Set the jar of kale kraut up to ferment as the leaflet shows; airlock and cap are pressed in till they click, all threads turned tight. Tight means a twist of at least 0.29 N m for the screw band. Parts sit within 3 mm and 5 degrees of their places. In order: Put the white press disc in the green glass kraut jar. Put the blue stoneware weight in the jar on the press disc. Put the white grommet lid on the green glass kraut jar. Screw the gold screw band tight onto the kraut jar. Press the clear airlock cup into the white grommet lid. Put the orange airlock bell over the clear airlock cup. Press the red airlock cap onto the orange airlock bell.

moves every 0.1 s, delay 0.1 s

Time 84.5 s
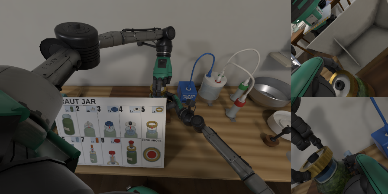C546 R507617352409526533534500594079t516503624i521598625m504598625r488597622l473594607e570590236 L507595353500600500517500599072t514497624i523410625m505409625r490457556l478458551e452533327 E530542

Lt501501500i500497500m500497500
Lt501507500i500493500m500493500r500502502l500501502
Lt501510499i500492500m501492500r500501504l500501503
Lt501506500i500495500m501495500r500502507l501503504
Lt500501500m501500500l501501505
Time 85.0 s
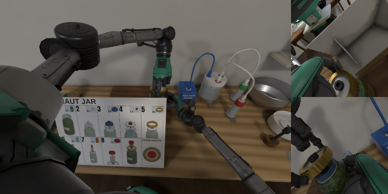C546 R507617352409526533534500594079t516503624i521598625m504598625r488597622l473594607e570590236 L507595353500600500517500599088t515505624i523402625m506401625r490458559l478459553e452533327 E530542

L501500500500492500500r500500504e496497500
L501500500500472500500i501501500m500501500r500500502l500500503
L500500500500454500500r500500502e461498499
L499500499500446499500l500500502
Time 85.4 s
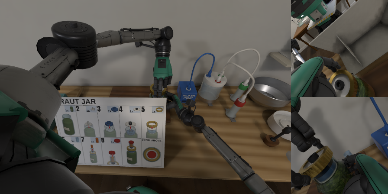C546 R507617352409526533534500594079t515503624i521598625m504598625r488597622l473594607e570590236 L507595353499600501491499600087t515505624i524402625m507402625r490459564l478461558e444532327 E530542

L500499499500445499500r500500502
L500498500500445499500r500501501e447495488
L500499500501445499500r500501501
L500499499501445499500
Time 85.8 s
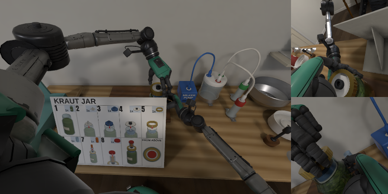C546 R507617352409526533534500594079t515503624i521598625m504598625r488596622l473594607e570590235 L507595353499600500423499564087t515505624i524403625m506402625r490459566l478460559e423530322 E530542

L501499499501447498500e460491482
L502498500501452498500
L502499499500457499500
L501499499500460499500
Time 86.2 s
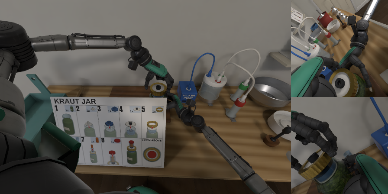C546 R507617352409526533534500594079t515504624i521598625m504598625r488597622l473594607e571590236 L507595353499600500400499496087t515505624i524403625m506402625r490460566l478460559e410527317 E530542

L501499499501462499500
L501499499501462499500e497501497
L502499499500460500500
L502499500500457500500
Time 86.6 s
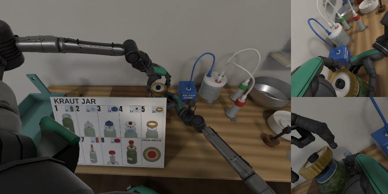C546 R507616352409526533534500594079t515504624i521598625m504598625r488597622l473594607e571590236 L507595352500600500418499443087t515505624i524403625m506402625r490460566l478460559e409526315 E530542

L502498501501454500500
L501500501501449500500
L501499501501446500500
L502499500501445500500e549495518
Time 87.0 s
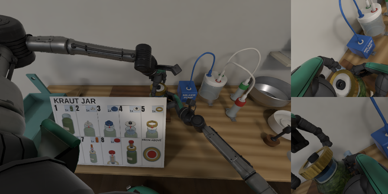C546 R507616352409526533534500594079t515504624i521598625m504598625r488597622l473594607e571590236 L508594353501600500473500404087t515505624i524403625m506402625r490460566l478460559e420525321 E530542

L501500500500445501500
L501500500500445501500e552500512
L500501499499445501500
L500500499499445501500e546506505
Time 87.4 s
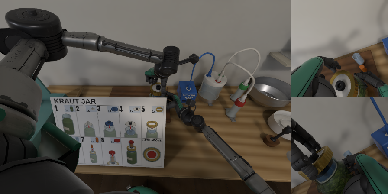C546 R507617352409526533534500594079t515503624i521598625m504598625r488597622l473594607e570590236 L508595354501600501550500413087t515505624i524403625m506402625r490460566l478460559e439526326 E530542

L500501498499453501500e539500502
L501499498499474501500
hold
L499499499499499501500
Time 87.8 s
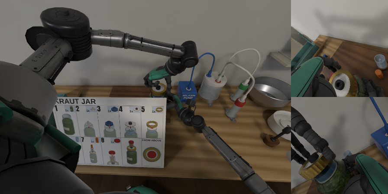C546 R507617352409526533534500594079t515503624i521598625m504598625r488597622l473594607e570590236 L508595353500600500587500450087t515505624i524403625m506402625r490460566l478460559e449526326 E530542

L499500500
L500500500500500500500
Lt500494500i500505500m500505500
hold
